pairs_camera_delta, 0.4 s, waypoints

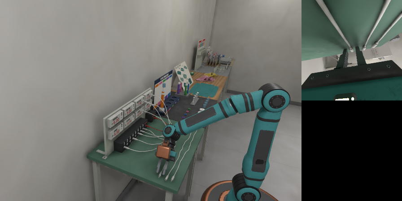R 56 387 1080, -30 88 -36, 93 18 -32, 24. Base. Camera 795, 5 -92 -39

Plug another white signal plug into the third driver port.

position x=+0 y=+2 z=+1 rotation rx=+0.1 ry=+0.0 rz=+0.0 grip=-24 | base forward=+0 left=+0 turn_left=+0.0
